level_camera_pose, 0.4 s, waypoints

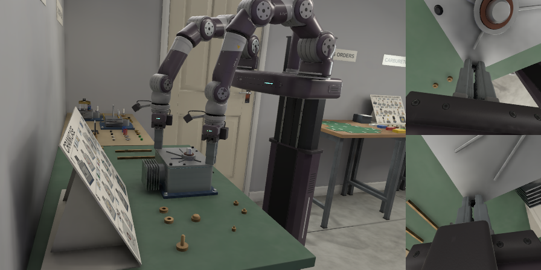R -138 311 1113, 0 100 0, 5 0 -100, 9. L 52 313 987, 0 100 0, 31 0 95, 8. Base. Camera 426, 2 23 97, 100 -8 0
R466578528500600500505500400009 L513578497500600500531500595008 B500500500

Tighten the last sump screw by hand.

R466578528501600500425501433000 L513579497500600500594500534000
